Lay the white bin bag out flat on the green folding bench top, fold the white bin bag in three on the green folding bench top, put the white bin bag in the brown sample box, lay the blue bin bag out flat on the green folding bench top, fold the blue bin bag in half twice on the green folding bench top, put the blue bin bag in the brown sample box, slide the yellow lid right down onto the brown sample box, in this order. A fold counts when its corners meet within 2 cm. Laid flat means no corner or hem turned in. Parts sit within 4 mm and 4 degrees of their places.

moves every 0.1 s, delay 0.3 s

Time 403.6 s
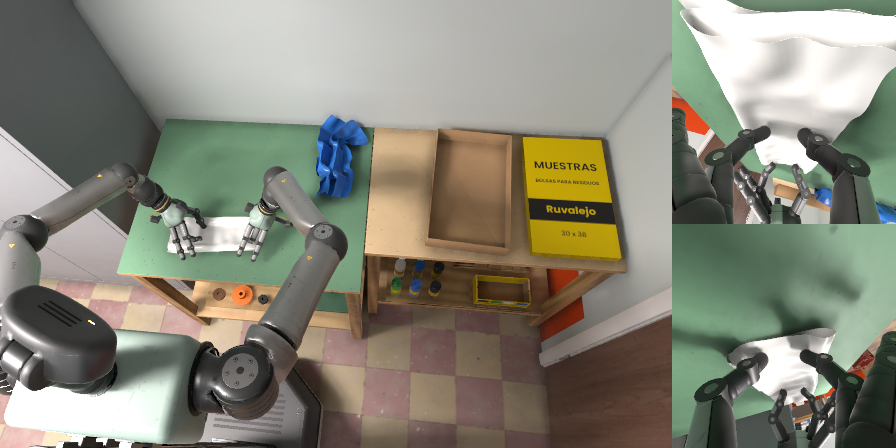C565 R415833402451586487489479403036t500472645i523602629m500526647r477601631e483741349 L370832405548585477511521597030t500525645i523397629m500477647r477397629e298741364

L479500502
Rt500498501 L479500502
L479499502
L481499502
L483499502
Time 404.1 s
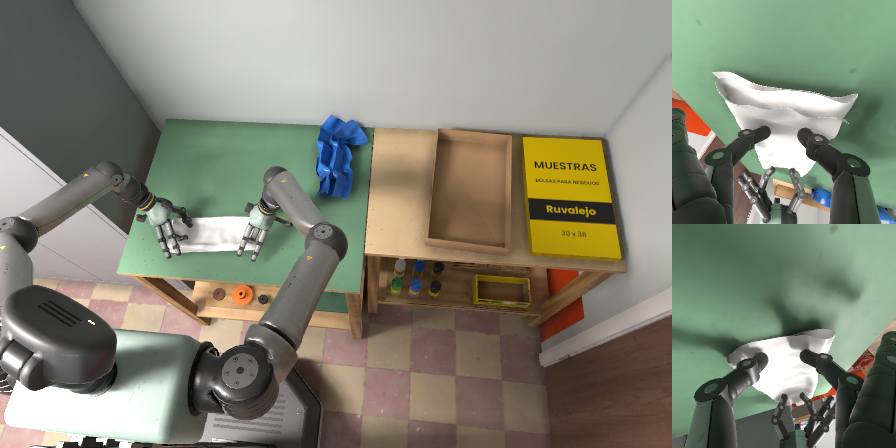C565 R415833402451586487489479403036t500472645i523602629m500526647r477601631e483741349 L358832406548585477511521597030t500525645i523397629m500477647r477397629e293740362

R500500499 L488499501
L493499500
hold
hold
hold
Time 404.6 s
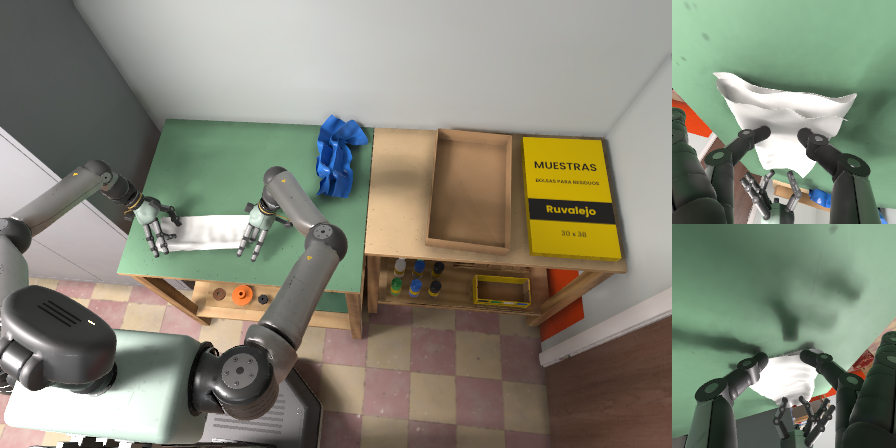C565 R415833402452587487489479403036t500473645i523602629m500526647r477601631e483741349 L349832408548584477511521597030t500525645i523397629m500477647r477397629e290739361

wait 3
R500498499 L500497499
R500495499 L500494499
R499490499 L501489498
R499485498t500501500 L502484497
R496483496 L504481494
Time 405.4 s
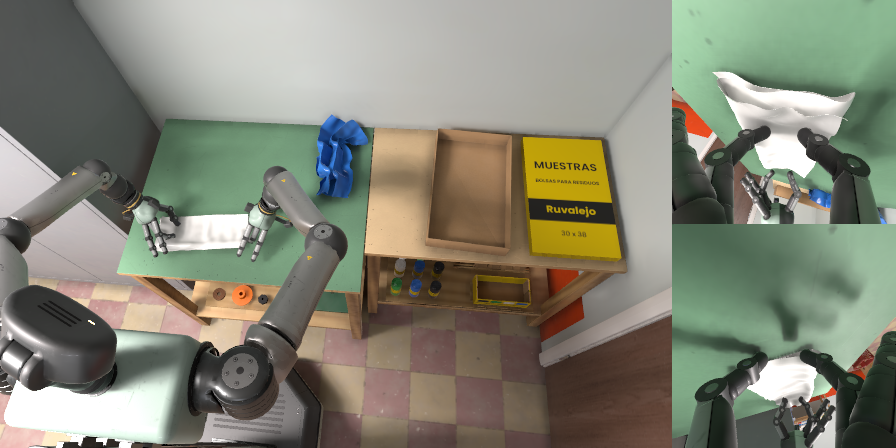C565 R415833402452587487489479403037t500472645i523602629m500526647r477601631e483741349 L349831408548585477511521597030t500525645i523397629m500477647r477397629e290738361

R492481495 L507481491e495490500
R488482494 L512482487
R484483492 L517484484
R482486491 L517486483
R483488492 L516488484
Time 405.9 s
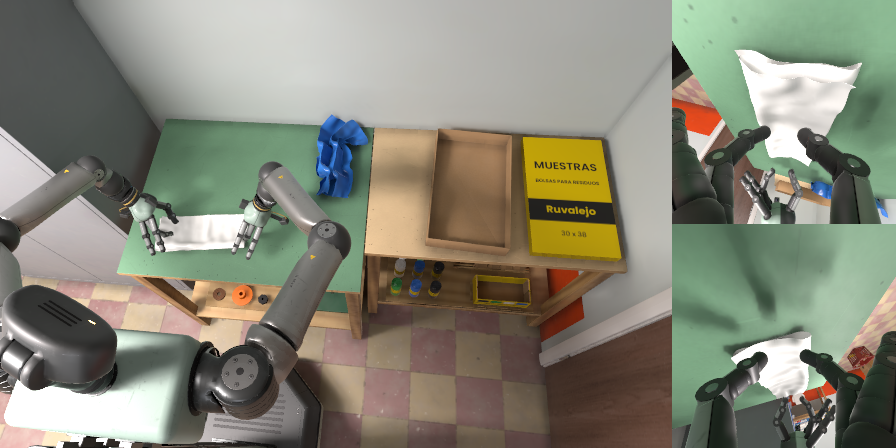C565 R413824401452587487489479403037t500472645i523602629m500526647r477601631e485738349 L351823406548585477511521597030t500525645i523397629m500477647r477397629e286734360

R488491494 L512492488
R493494496 L507495493
L504498496
hold
hold
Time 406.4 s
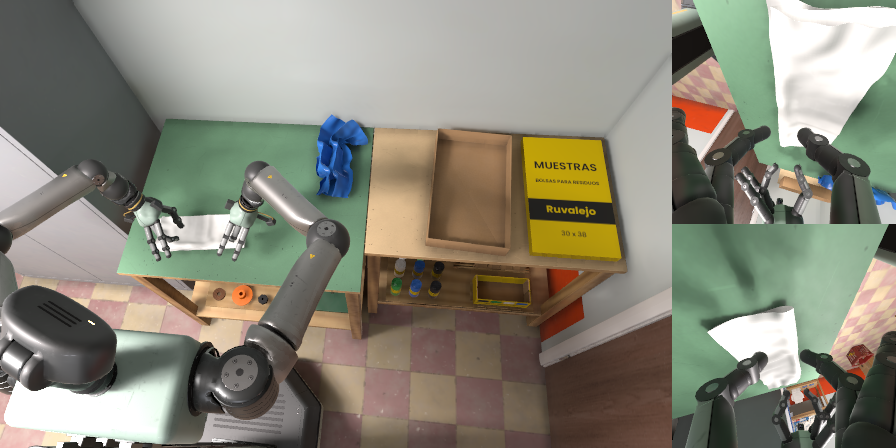C565 R405818397452587487489479403036t500472645i523602629m500526647r477601631e484736350 L359817399548585477511521597030t500525645i523397629m500477647r477397629e282733358

hold
R499498501502500499500t500497500m500503500 L499498502502500501500t500503500m500496500
R498498505504500497500t500494500m500506500 L498498506504499503500t500507500m500493500
R496498511506500494500t500493500m500507500 L497498511507498506500t500510500m500490500
R495498517509500492500 L496498517511498508500m500492500
R493497521511499489500m500503500 L495497522513498509500
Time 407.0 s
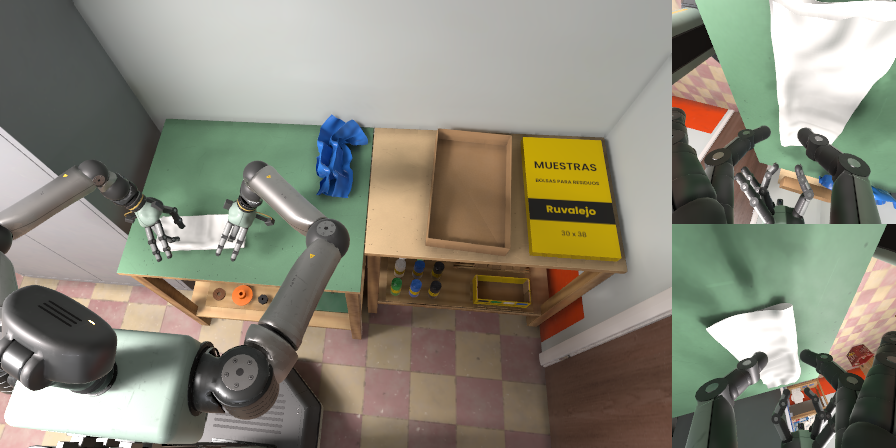C565 R404818397452587487489479403036t500472645i523602629m500526647r477601631e484736350 L359817398548585477511521597030t500525645i523397629m500477647r477397629e282733358

R492497523512499488500 L495497523514497510500t500503500
R492497523513500488500 L495497524515496511500
R493497524514500488500e474488510 L494497524515496511500
R493497524513500488500e471487509 L495497523515497511500
R492497524513500488500 L495498524515497511500
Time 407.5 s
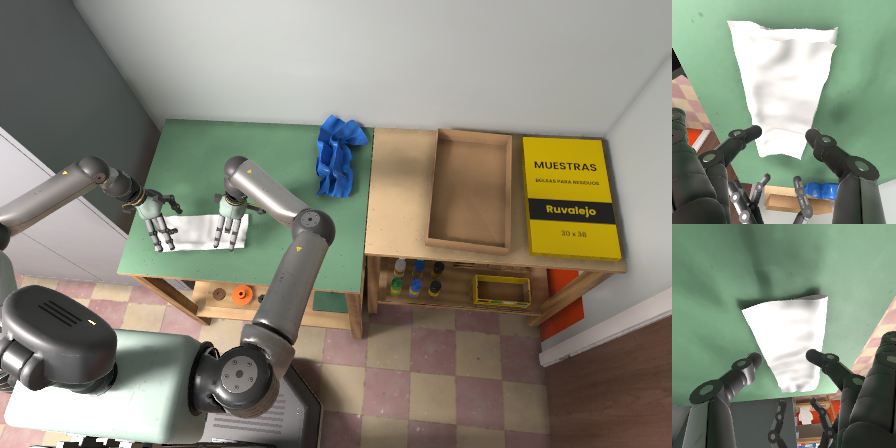C565 R401817408467594503489499401050t500465645i523602629m500533647r477601631e475731355 L356816409534594497505502600050t500535645i523397629m500466647r477397629e283730359

R492497523513499488500 L495498524515497510500
R493498522513499488500 L495499523514497510500
R494500519511500490500 L496501519512497509500
R495504516509500492500 L497504516511497508500
R497509510506500494500 L498510510507498505500
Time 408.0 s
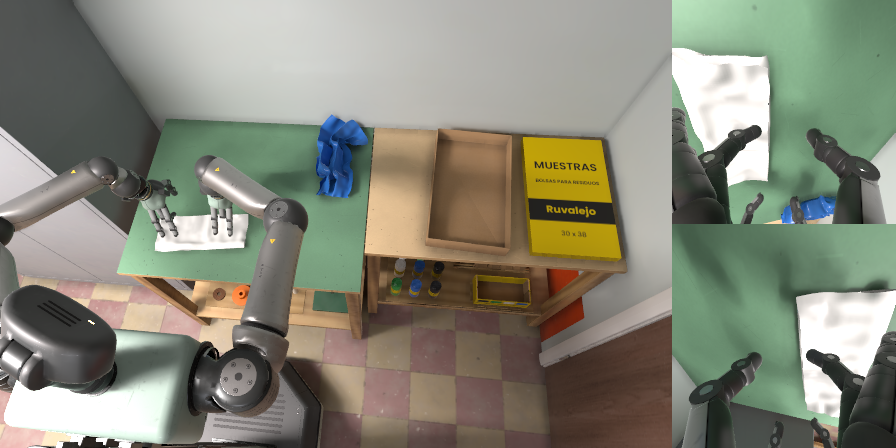C565 R397816423489596527492526404051t500465645i523602629m500533647r477601631e460725359 L352816424514596525501474597051t500535645i523397629m500466647r477397629e287727361

R500514504504500497500 L499514505504499503500
R501517501502500499500 L500517501
R501518499 L501517499
R500516498 L501515498
R500512498 L501512498
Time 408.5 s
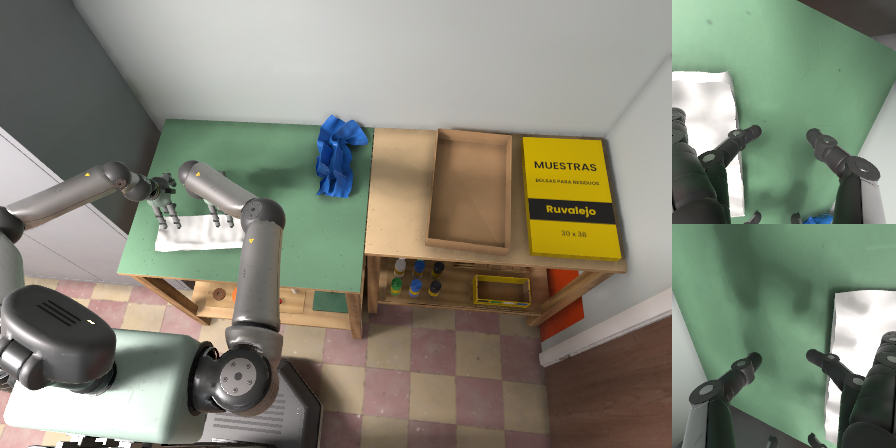C565 R394820431501592540497540408051t500465645i523602629m500533647r477601631e449727360 L350820432501592540502460592051t500535645i523397629m500466647r477397629e292729363

R502507497 L501507498
R503503495 L502503496
R504501491 L504501491500501500500
R506501487500501500500r500503497 L506501487i500500501
R508500482 L508501484501501500500
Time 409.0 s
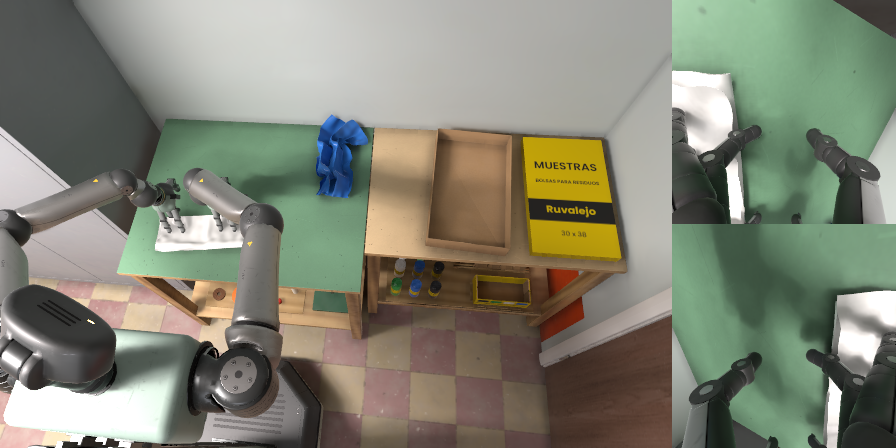C565 R394828431501591540498540409051t500465645i523602629m500533647r477601631e447731359 L350828432501591541502459591051t500535645i523397629m500466647r477397629e293733364

R509500478501501500500r500503496 L509501480e499499500
R510500477501502500500r500504496 L510501478501502500500r500501501
R511500476r500504495 L510501478
R511500476i500500499r500505495 L510501478501501500500i500502501
R510500476500501500500 L510501478501501500500i500502502
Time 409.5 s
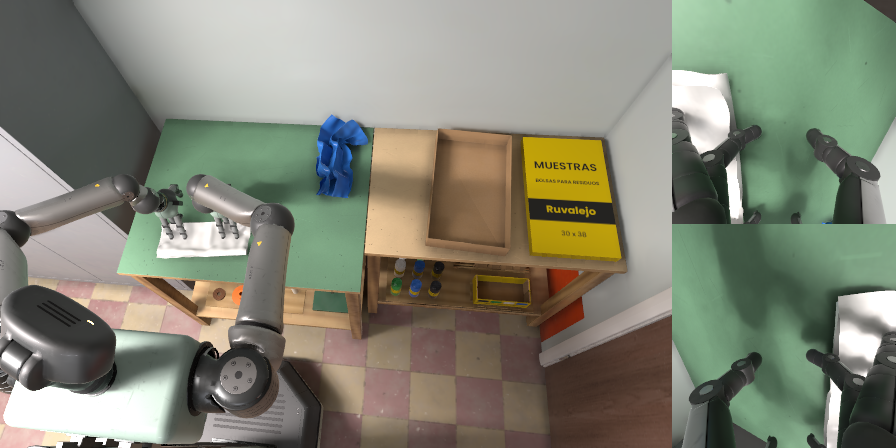C565 R397828423501592540496540409051t500465645i523603629m500533647r477602630e455731359 L353828426502592540503460592051t500535645i523397628m500466647r477397628e292733363

R510500477500502500500r500504495 L510501478501502500500
R510500476501502499500r500503495 L510501477r500501501
R509500477i500499501r500502496 L510501477501501499500
R509500477500501500500r500502496e511497498 L510501478
R510500477500502500500i500499502r500502496e512499497 L510501479501501500500r500501501
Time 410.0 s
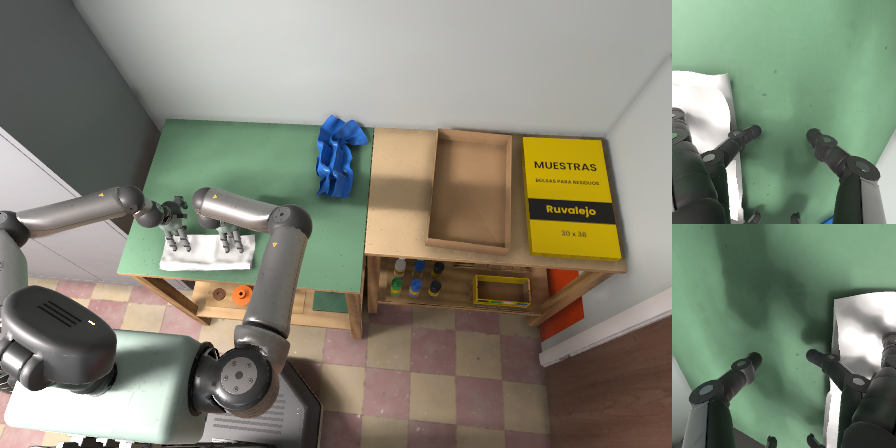C565 R403828411502592540493540409051t500465645i523602629m500533647r477603629e464731357 L358828414503592540507460591051t500535645i523397629m500466647r477397629e292734363

R510500477r500503494e511500497 L510501478501502500500
R510501478i500500501r500505493 L509501479
R508500480501501499500r500506492 L509501480501501500500
R506499485r500506491 L507500485
R504497490500501500500i500501499r500504494 L505498490i500501500r500501500
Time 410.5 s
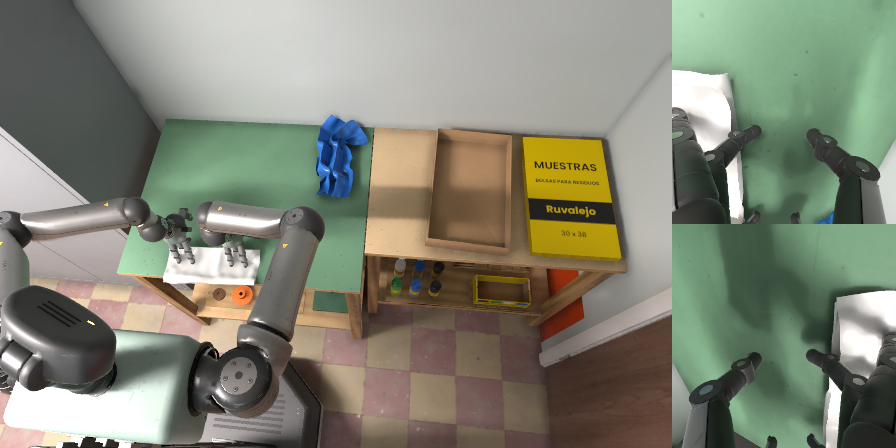C565 R408828398504592540491540409051t500465645i523603629m500533647r477602629e471730356 L364828403504592540509460591051t500535645i523398629m500466647r477398629e293735363

R503493495i500502498r500499500 L502493494
R501487497r500498502 L501487497501501499500i500500499
R499483496501499501500 L499482498i500498498r500498499
R496481494502498503500r500501499 L497479496499501499500t500498500i500496496m500502500
R493482489503497506500r500502498 L495478493498501497500t500495500i500495496m500505500
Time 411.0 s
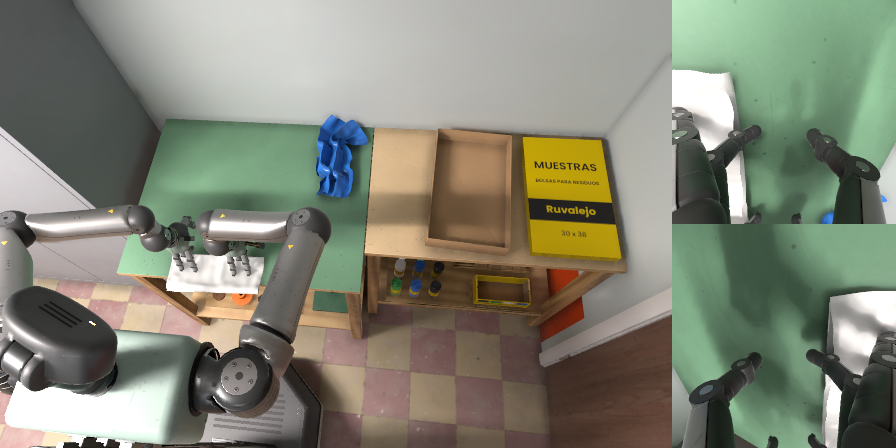C565 R411827392504592540490540409051t500465645i523601631m500533647r477604628e474730355 L367827397504592540510460591051t500535645i523401632m500466647r477399630e295735364

R489486484503495509500 L491478491496501495500t500491500m500509500
R486490479504493512500 L487480489494502493500t500495500m500505500
R483491475506491514500r500503497 L485480488494503491500t500495500m500505500e463488478
R481491474506491515500 L485481487494503491500t500499500m500502500
R481491474506491516500 L485480487493503491500t500495499i500500499m500507499r500501501
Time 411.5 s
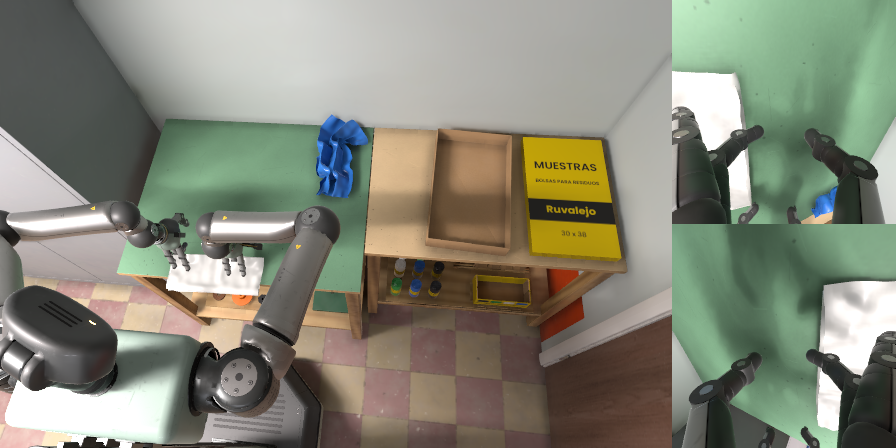C565 R408818387495590543490542410051t500465645i523601631m500533647r477601631e481726353 L364816394510592537509462592043t500532645i523400632m500470647r477397629e288730361

R482492474506491515500 L485481488493504491500t500498500i500499499m500501500r500500499
R483492474506491515500 L485481487493504492500m500502500
R482492474506491516500e531522468 L485480487493503491500t500495499i500498499m500506499r500501501
R482492474506491516500 L485481487493503491500t500499500i500497497m500501500r500498498
R484495475508491514500 L487483488494503492500t500499500i500498498m500499500
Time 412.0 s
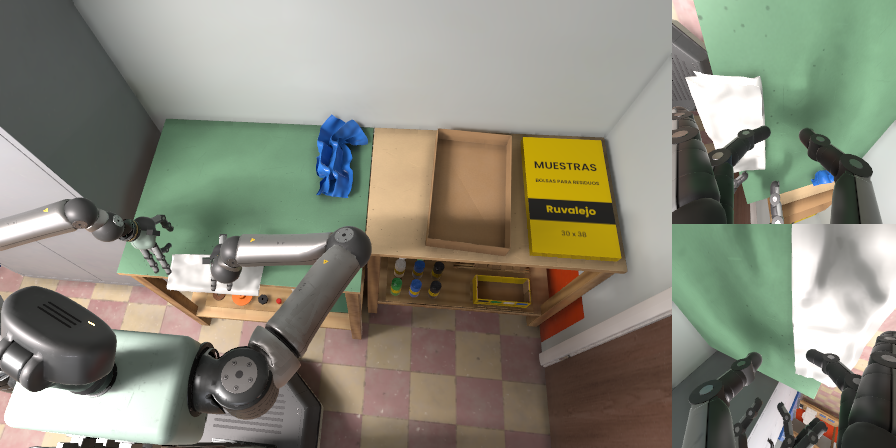C565 R397813374464580548492549413051t500465645i523601631m500533647r477601631e498734342 L356806388527593525509472596031t500526645i523400632m500477646r477398629e269725348

R486500475510492511500 L490486490495502494500r500497497
R489507476513494507500 L493491494497501496500r500496496
R493513477516497503500 L496495497498501498500r500496496
R497517477518499500500 L499498498
R498520477519500499500
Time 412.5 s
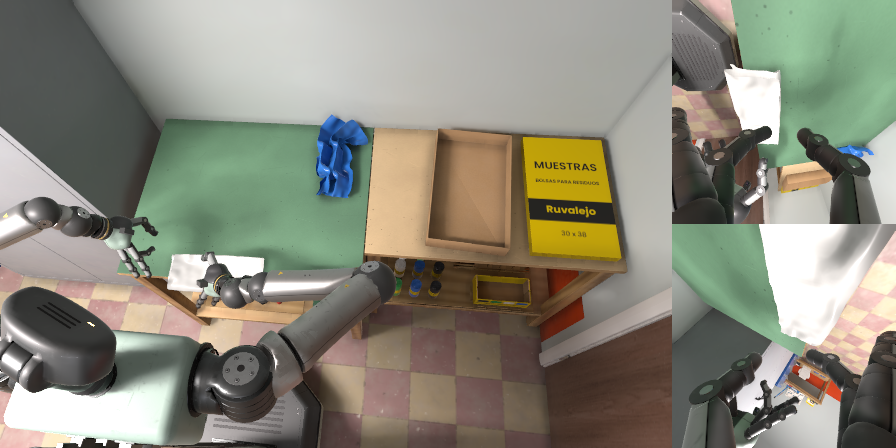C565 R387810360438561550492558419051t500465645i523601631m500533647r477601631e510748326 L350796381542590513510481598029t500524645i523398629m500478646r477400632e257722334

R499520480519500498500
R499520483519501498500e482535478
R499520487520501498500
R499519490519500498500
R499519492519500498500
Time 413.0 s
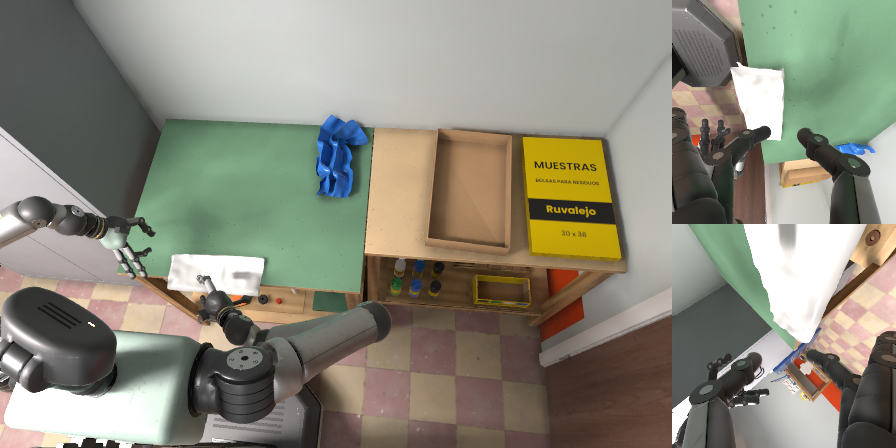C565 R385818349436543564494580440051t500465645i523601631m500534647r477601631e506772310 L349795380544589511511483598029t500525645i523398629m500477646r477400632e256722332

R499518494519500498500
R500519496518500498500
R500521498516500498500
R500523500515501498500
R501522502513501498500
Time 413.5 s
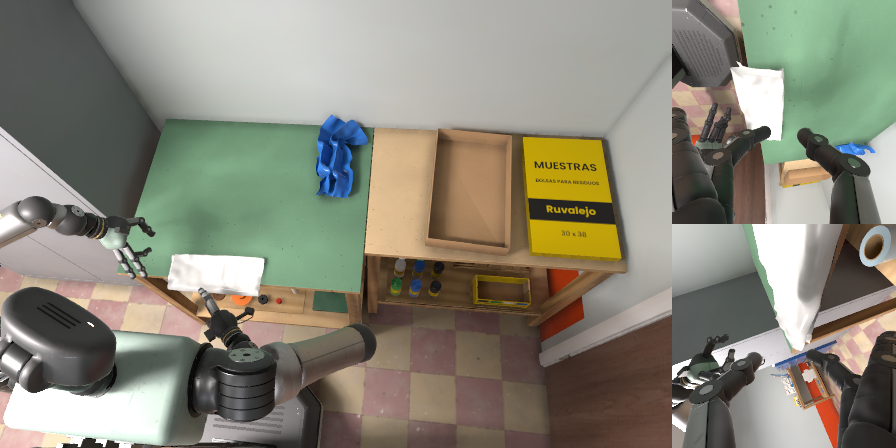C565 R384828344437519575497596473051t500465645i523601631m500534647r477601631e497785301 L349795380544589511511483598029t500525645i523398629m500477646r477400632e256722332

R501517502508500499500e488510491
R501511502505500499500e494507491
R501505500
hold
hold
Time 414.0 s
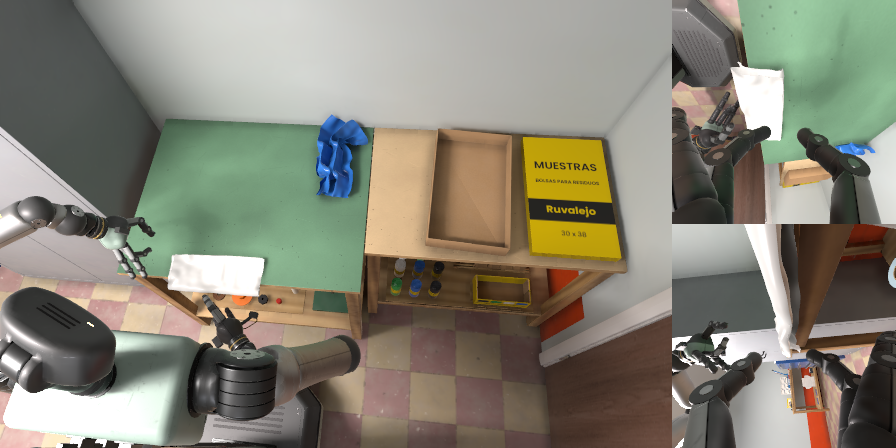C565 R384839345438501578500600498051t500465645i523601631m500534647r477601631e487793296 L348795380544589511511483598029t500525645i523398629m500477646r477400632e256722332

hold
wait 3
R502500508
R504500517
R504499520
R504499519
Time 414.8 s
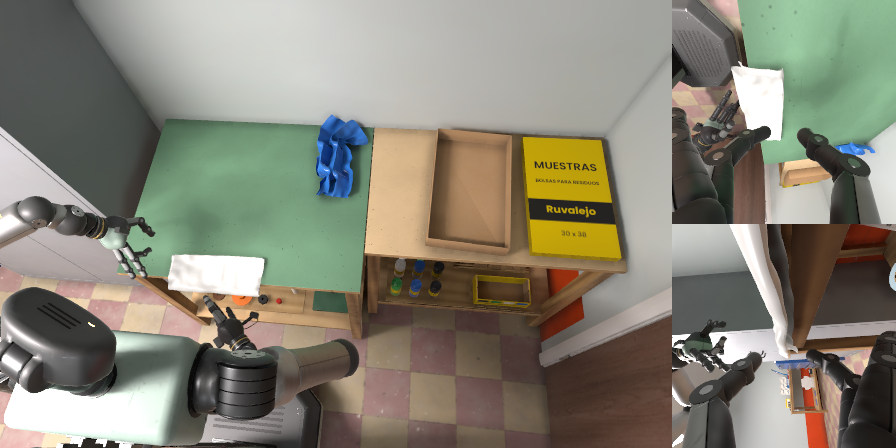C565 R384840345438501578500600500051t500465645i523601631m500534647r477601631e487794295 L349795380544589511511483598029t500525645i523398629m500477646r477400632e256722332

R504500518
R504499518t500502500i500502498m500498500r500502498
R503498511t500506500m500495500
Rm500495500
R500498499t500506500m500495500
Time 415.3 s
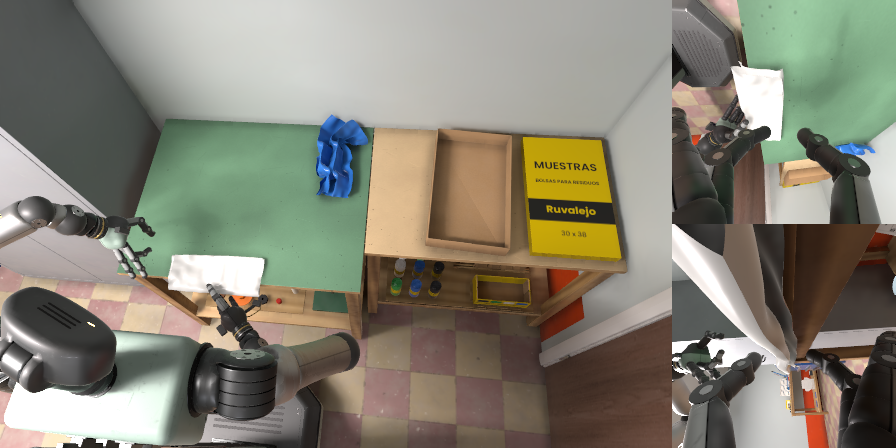C565 R386841356438500578500600500051t500465645i523601631m500534647r477601631e487792299 L349795380544589511511483598029t500525645i523398629m500477646r477400632e256722332

R500496499t500506500m500495500
R500495499t500506500m500495500
R501495499t500506500m500495500
R501495499t500506500m500495500
R500495499t500506500m500495500
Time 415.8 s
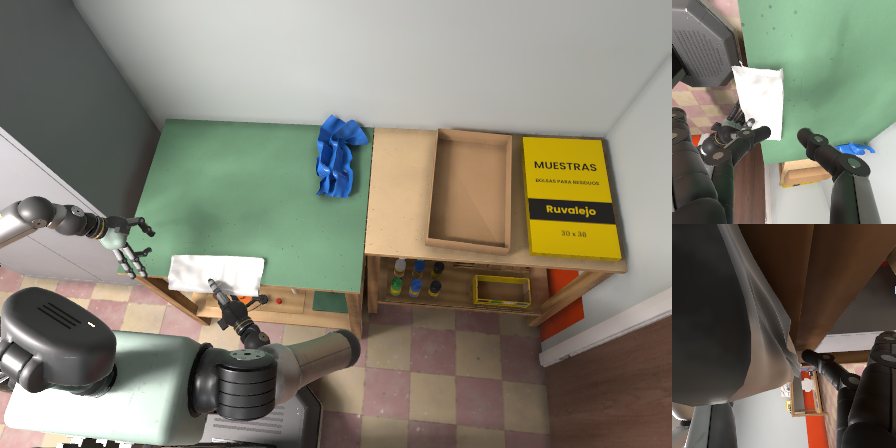C565 R387840359438501578500600500038t500471646i523600631m500527647r477600632e488791300 L349795380544589511511483598029t500525645i523398629m500477646r477400632e256722332

R500495499t500506500m500495500
R500495499t500506500m500495500
R501496499t500506500m500495500
R501497499t500506500m500495500
Rt500506500m500495500
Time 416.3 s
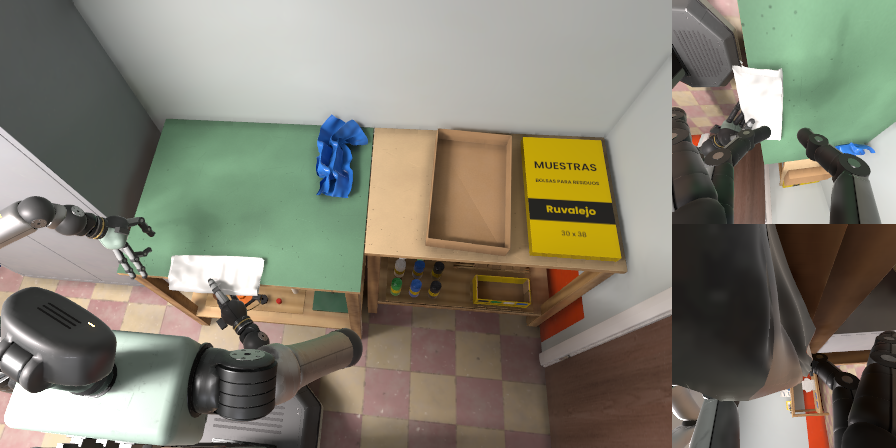C565 R387837359438501578500600499023t500480645i523600631m500520647r477600632e489791301 L349795380544589511511483598029t500525645i523398629m500477646r477400632e256722332

Rt500506500m500495500
Rt500506500m500495500
Rt500506500m500494500
R500501499t500506500m500494500
Rt500506499m500494499
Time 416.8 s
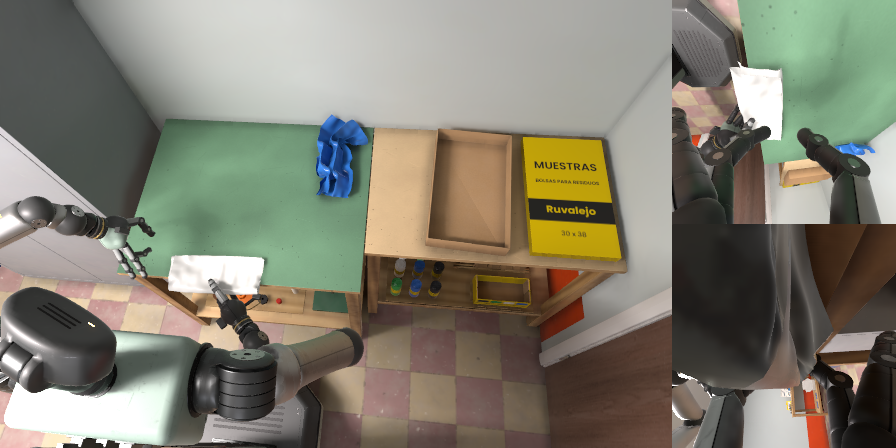C565 R387836359438501578500600500008t500488646i523600631m500513647r477600632e490790301 L349795380544589511511483598029t500525645i523398629m500477646r477400632e256722332

R501500499t500507499m500493499
R501500499t500504498m500496498
R501501499t500507497i500501499m500490496r500502498
Rt500509496i500498502m500488495r500498501
R500500499t500508497i500497503m500490496r500497502
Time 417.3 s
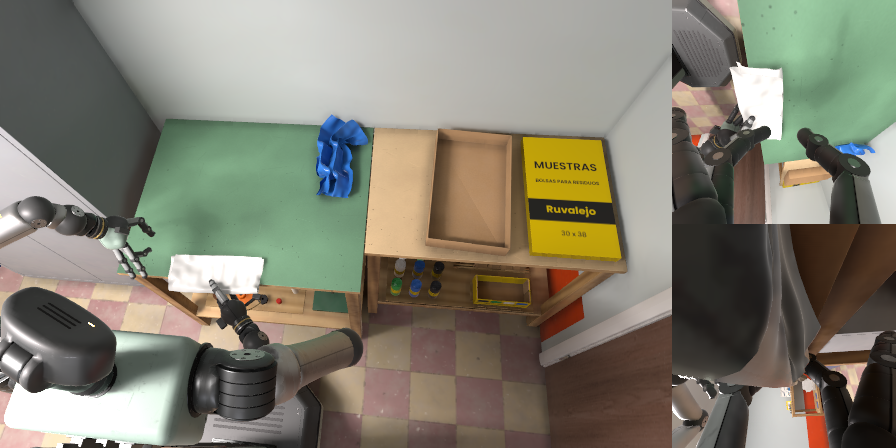C565 R387837359438501578500600500000t500492647i523600631m500510648r477600632e489790301 L349795380544589511511483598029t500525645i523398629m500477646r477400632e256722332

Ri500497503r500498502
Ri500497502m500489496
Rr500501499
Ri500499501
Ri500501499
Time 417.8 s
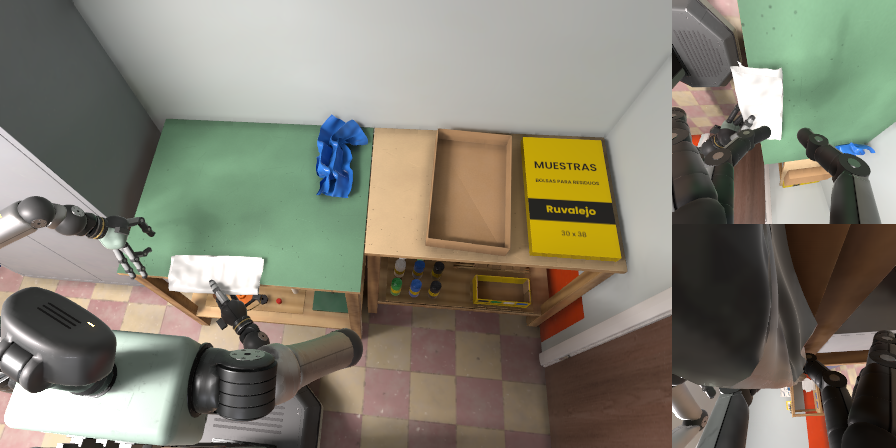C565 R387837359438501578500600499000t500492646i523598634m500510648r477594637e489791301 L349795380544589511511483598029t500525645i523398629m500477646r477400632e256722332

Rt500508496r500501499
Ri500501499m500488495
Ri500498502
Rt500509496i500496503r500503498
Rr500503498
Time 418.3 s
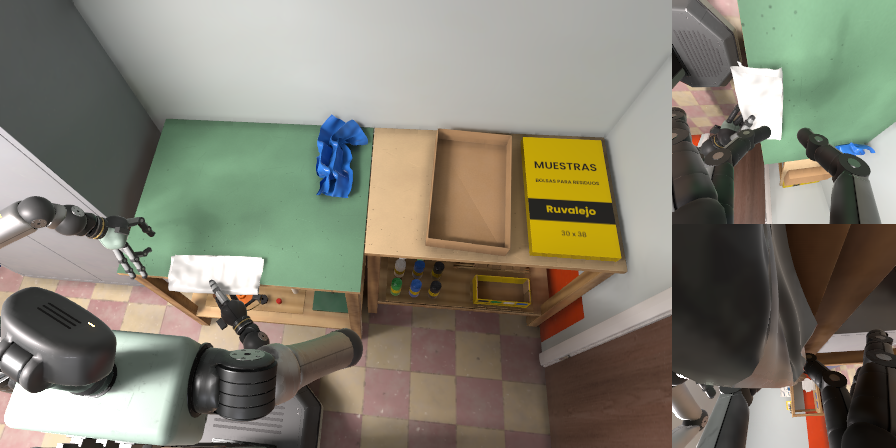C565 R387837359438501578500600499000t500493646i523593637m500510648r477591639e489791301 L349795380544589511511483598029t500525645i523398629m500477646r477400632e256722332

Ri500499501
Rm500487495r500501499
hold
R500497499498500501500r500499500
R500494499495500501500r500497502
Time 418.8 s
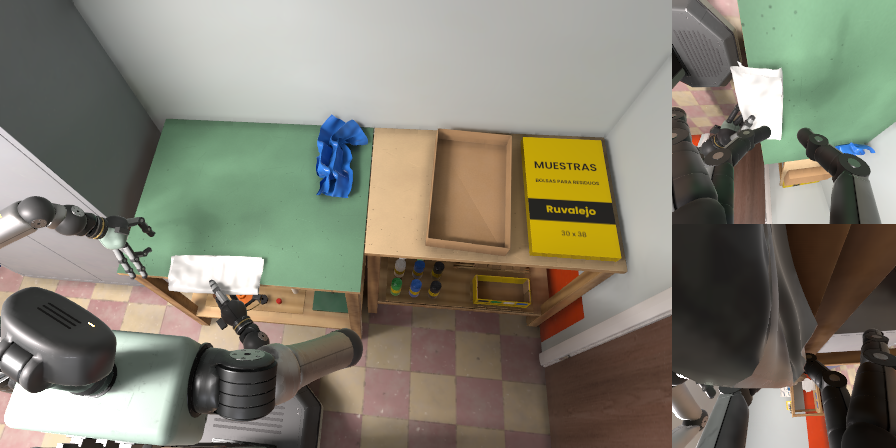C565 R387837359438501578500600500000t500492646i523591639m500510648r477593638e489791301 L349795380544589511511483598029t500525645i523398629m500477646r477400632e256722332

R500490499491500501500t500510496r500495503
R500487499487500502500m500486495r500494504e515486509
R499484500484500502500i500499500
R499483501483500502500i500499501m500485494r500496502
R500484503482500503500i500499501
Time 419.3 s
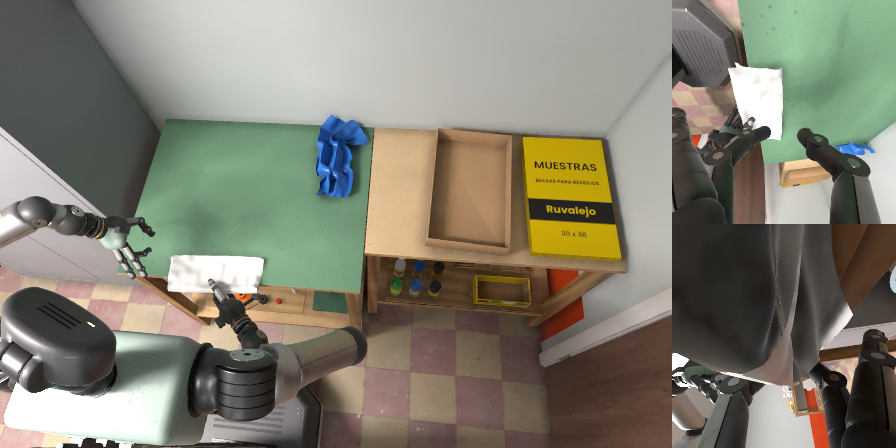C565 R386834359438508578499599489000t500492646i523591639m500510648r477589640e492788301 L349795380544589511511483598029t500525645i523398629m500477646r477400632e256722332

R501485506482499503500i500496502r500498501
R502485509482499502500i500498501r500497502
R502487510482500502500r500496502
R501488511481500502500r500498501 L500499499
R501488511481499502500e512469522
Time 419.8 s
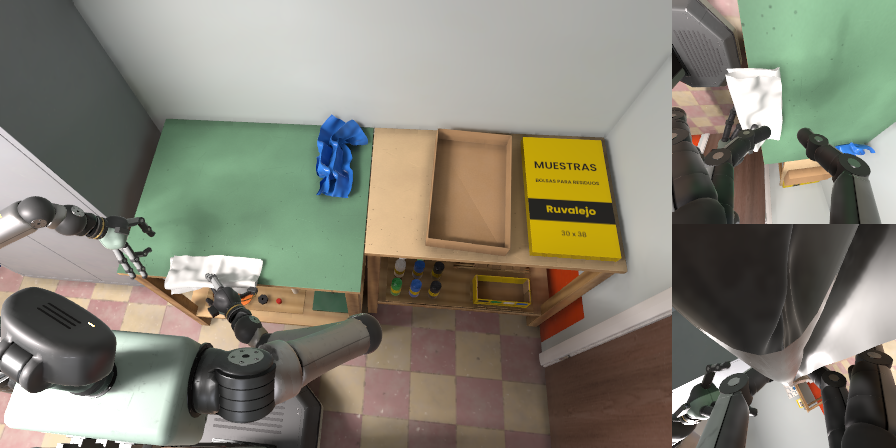C565 R386827361437530571495590457000t500492646i523587641m500510648r477583643e501779307 L349795380544589511511483598029t500525645i523398629m500477646r477400632e256722332

R502486511482500502500r500499500e510467523
R502486510482500502500
R502486511482501501500
R501485511481501500500r500498501
R501484511481501499500
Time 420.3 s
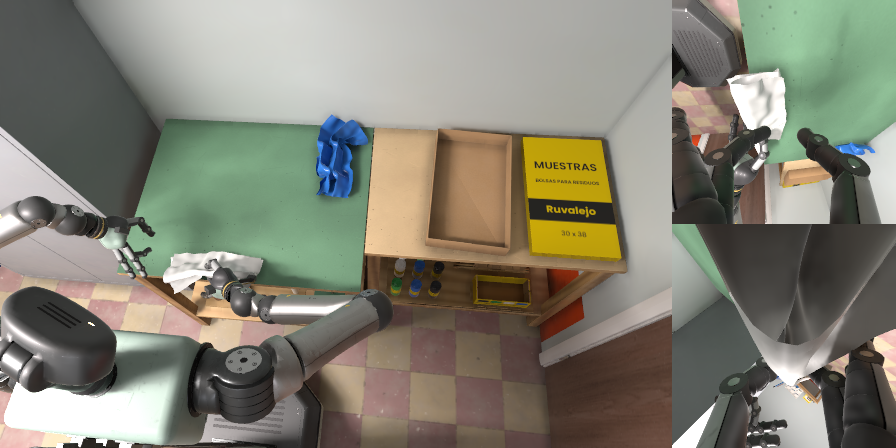C565 R387821367436551557492569428000t500492646i523584643m500510648r477580644e508764317 L348795380544589511511483598029t500525645i523398629m500477646r477400632e256722332

R502484513481501498500
R502484512481501497500
R502483512482501497500
R503483511484499496500
R504481512486495495500
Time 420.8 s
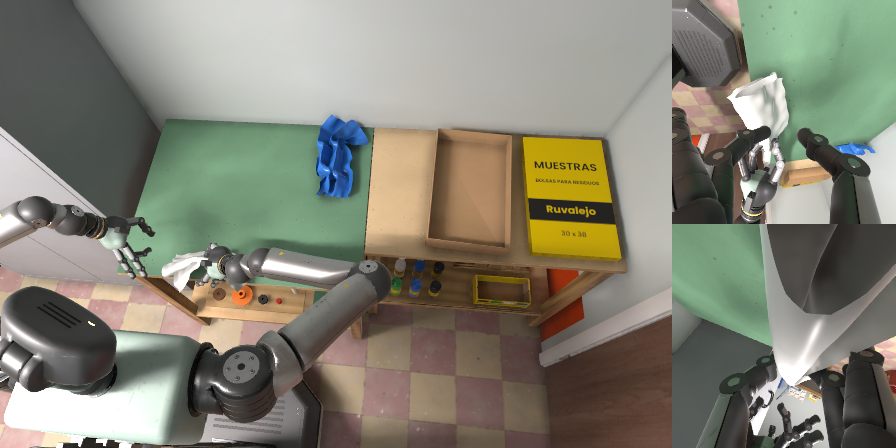C565 R387813374438568538490541409000t500492646i523584643m500510648r477578645e507748329 L348795380544589511511483598029t500525645i523398629m500477646r477400632e256722332

R506479512489491493500
R507478512491488492500
R508477512493486491500
R509478512494485491500e477467519
R509479512495484491500
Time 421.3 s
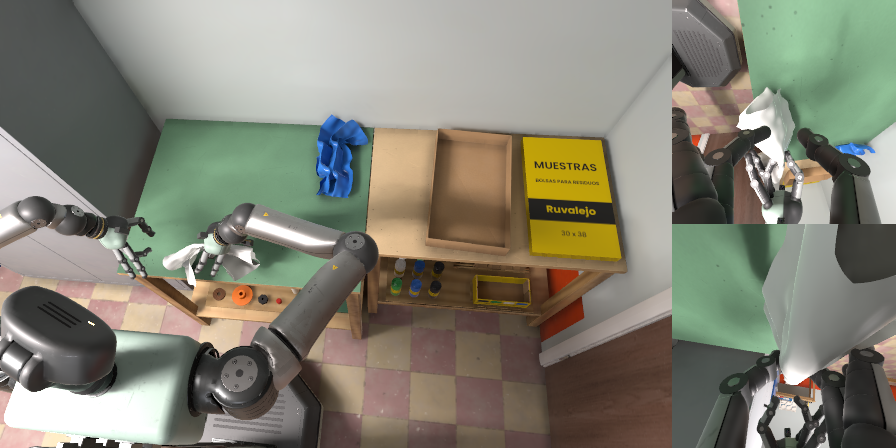C565 R390804380443580516499519402000t500492646i523584643m500510648r477578645e500734341 L348795380544589511511483598029t500525645i523398629m500477646r477400632e256722332

R510479512497484491500
R512483510500486491500
R514485510504486491500
R516488510507486492500
R517490511509487492500
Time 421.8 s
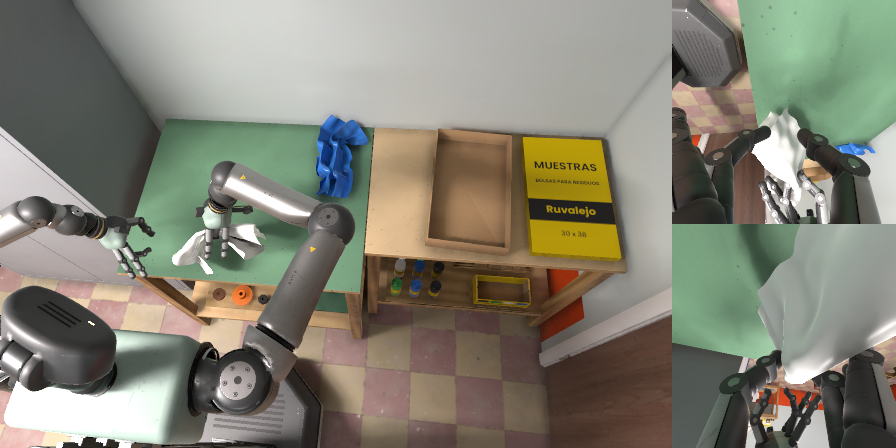C565 R395792387458590492532507405000t500492646i523584643m500510648r477578645e488717350 L348795380544589511511483598029t500525645i523398629m500477646r477400632e256722332

R518491510509487491500
R518490510509487491500
R518490510510486492500
R517490510510486492500
R518490509509487491500
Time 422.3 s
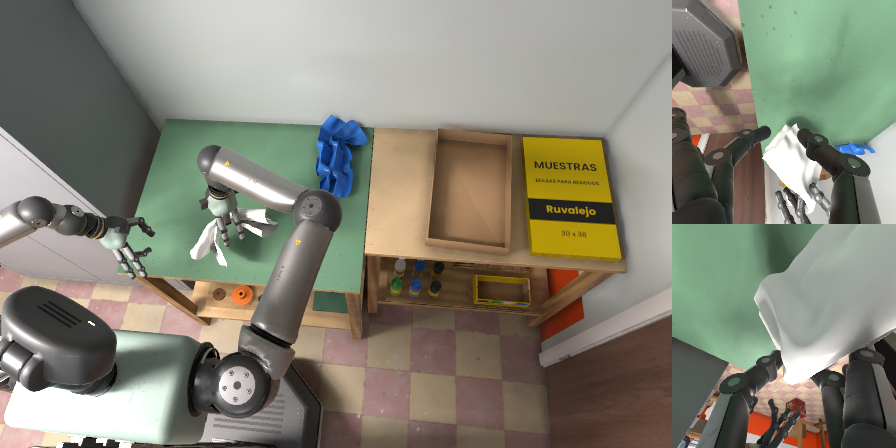C565 R405787394474597496557512418000t500492646i523584643m500510648r477578645e482705351 L348795380544589511511483598029t500525645i523398629m500477646r477400632e256722332

R517490509509487491500
R518491510510487492500
R518491510510487492500e500485495
R518491509509487492500e497477493
R517490509509486492500e498477492
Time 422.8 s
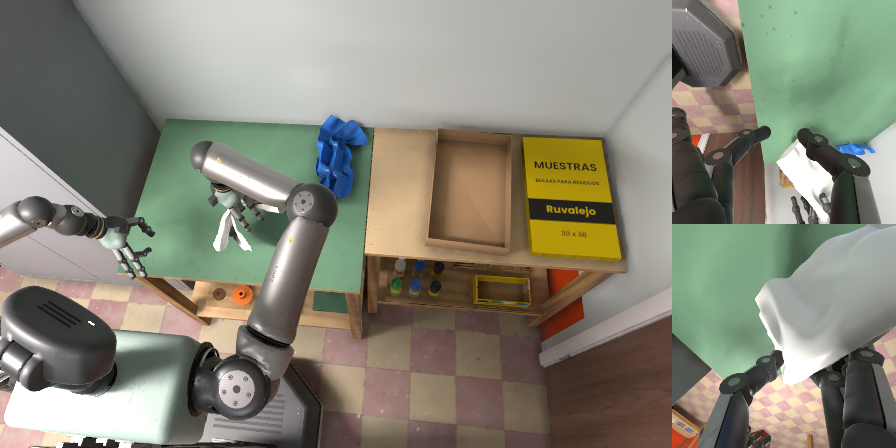C565 R414782401489599509578515439000t500492646i523584643m500510648r477578645e480696350 L348795380544589511511483598029t500525645i523398629m500477646r477400632e256722332

R517490509509486492500e502486493
R518491510510487491500
R519491510510487491500
R519491509509487492500
R517491508508488493500e510499494
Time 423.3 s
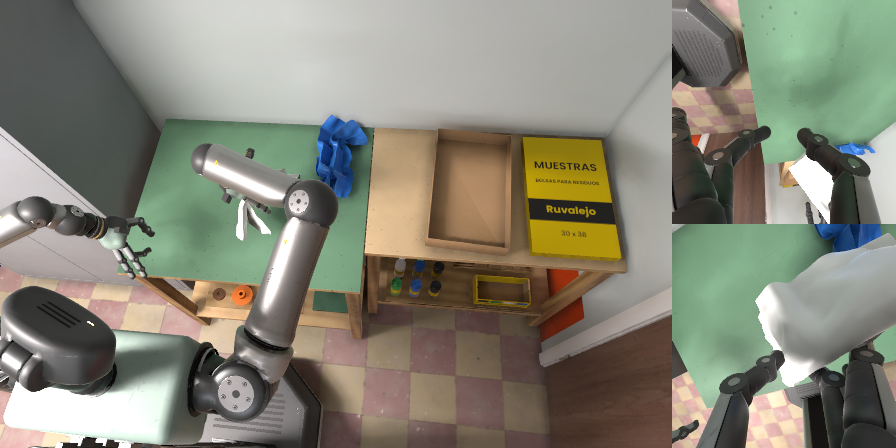C565 R424777407499597526593510464000t500492646i523584643m500510648r477578645e481686346 L348795380544589511511483598029t500525645i523398629m500477646r477400632e256722332

R515492507508489493500e510501495
R511495505506493495500
R507496503504496497500
R504498501502498499500
hold
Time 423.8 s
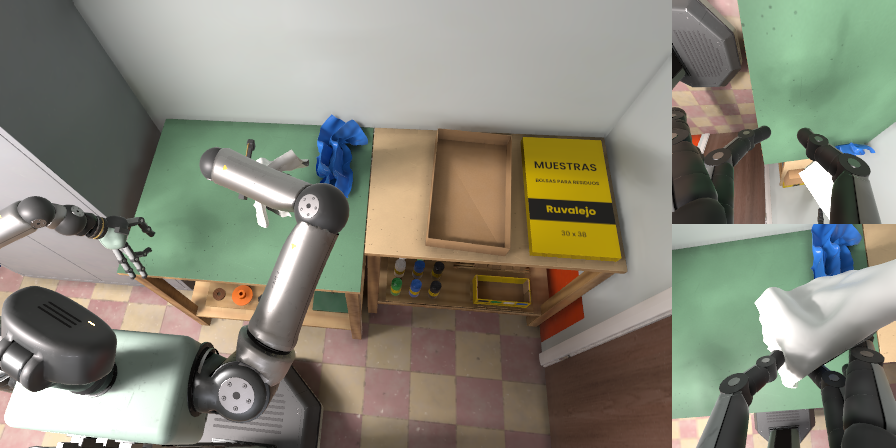C565 R433773413505591541599501487000t500492646i523584643m500510648r477578645e486683342 L348795380544589511511483598029t500525645i523398629m500477646r477400632e256722332

hold
hold
hold
hold
hold
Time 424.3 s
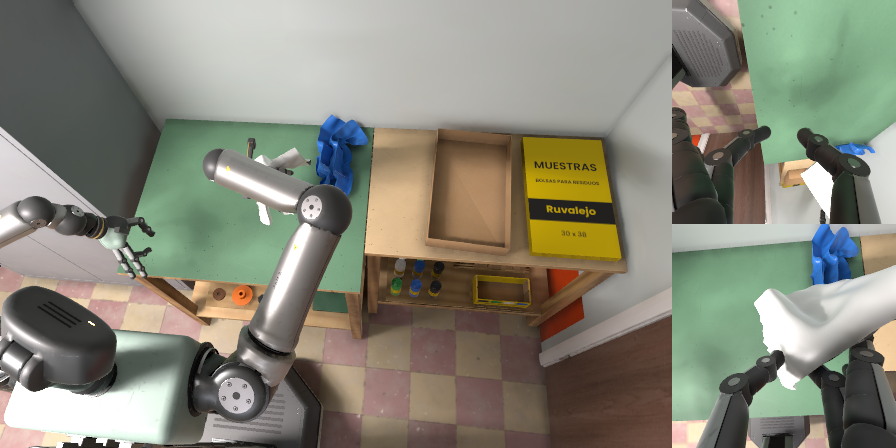C565 R434772414505590544599499490000t500492646i523584643m500510648r477578645e487683341 L348795380544589511511483598029t500525645i523398629m500477646r477400632e256722332

hold
hold
hold
hold
hold
hold
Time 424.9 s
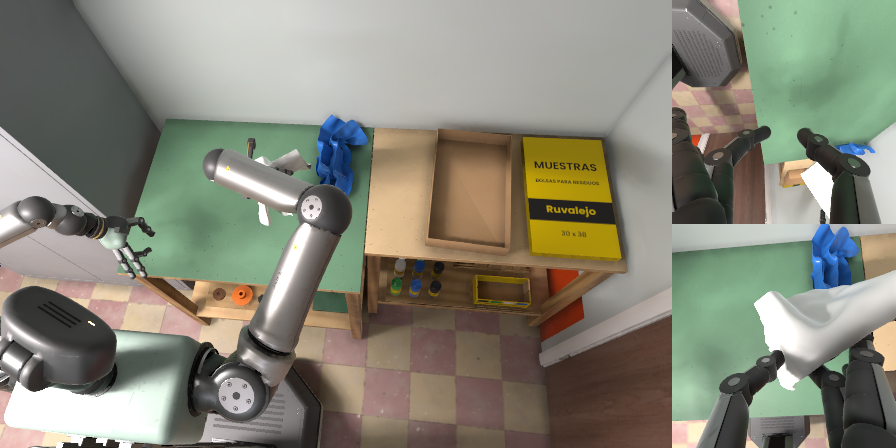C565 R434772414505590544599499490000t500492646i523584643m500510648r477578645e487683341 L348795380544589511511483598029t500525645i523398629m500477646r477400632e256722332

hold
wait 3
R501499498498501501500
R501499498496502502500
R502499498493505503500
R503500498491508504500
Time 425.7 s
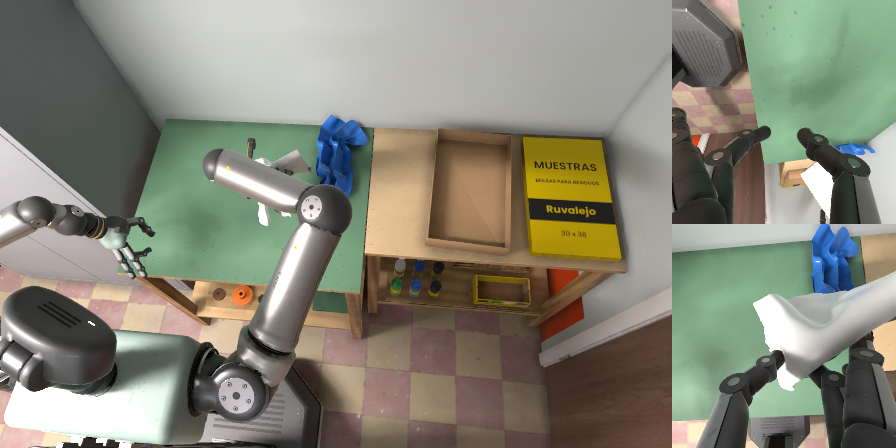C565 R434772414505590544599499490000t500492646i523584643m500510648r477578645e487683341 L348795380544589511511483598029t500525645i523398629m500477646r477400632e256722332

R504499499489509505500
R504499499487510506500
R503499498487510506500
R504500497487510506500e487501507
R504500498487511506500e484498507
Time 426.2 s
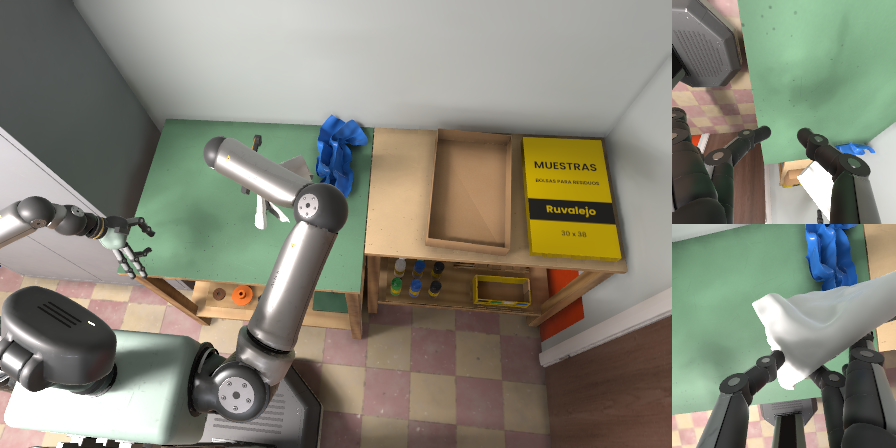C565 R435772413503596529598503478000t500492646i523584643m500510648r477578645e485684343 L348795380544589511511483598029t500525645i523398629m500477646r477400632e256722332

R504499499487511506500e483501508
R504500498486510507500e482503509
R505501498486510507500e480503509
R505500498487510506500e479505510
R504500497487511506500e477507511
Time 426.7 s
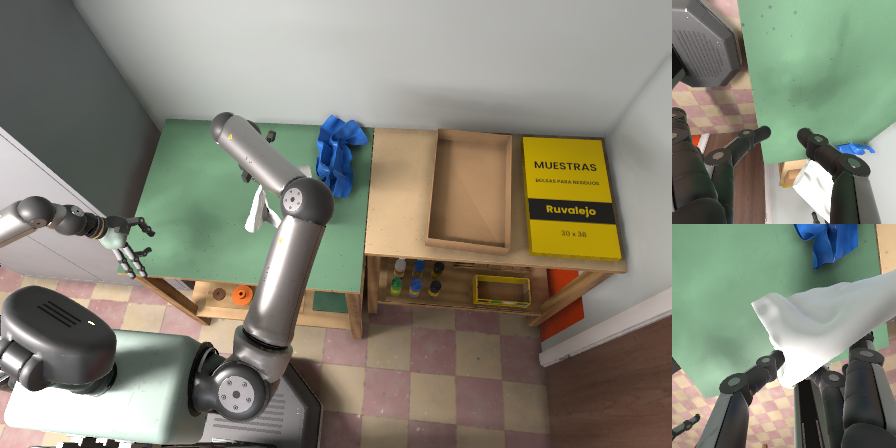C565 R436772413496600504590506457000t500492646i523584643m500510648r477578645e478684346 L348795380544589511511483598029t500525645i523398629m500477646r477400632e256722332

R504500497488511506500e478507510
R504500498489511507500e481508508
R505500497491512508500e493509505
R506501496493513508500e506511503
R507502495495514508500
